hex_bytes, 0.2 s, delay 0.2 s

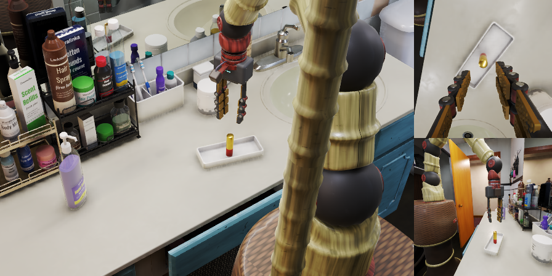R 78 961 1182, 1 100 0, -84 1 54, 42. Camera 1121, 1 67 75, 100 -1 0

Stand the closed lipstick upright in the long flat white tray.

done
